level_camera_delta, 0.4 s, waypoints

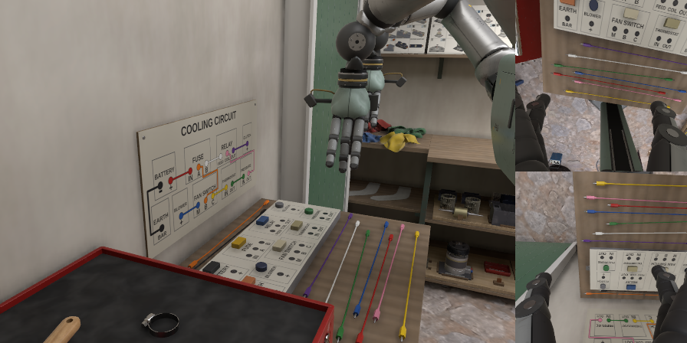R 317 209 1182, 0 100 0, -30 0 -95, 126, tips 0 -76 145, 23 103 129, 0 74 147, -23 103 129. L 193 226 852, 0 100 0, 30 0 95, 126, tips 0 76 145, 23 -102 130, 0 -74 147, -23 -102 130. Base. Camera 544, 0 29 96, 100 -1 0

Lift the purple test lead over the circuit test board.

R494503501500500500500t500500500i500500500r500500500 L494503502500500500500t500500500i500499500r500500500
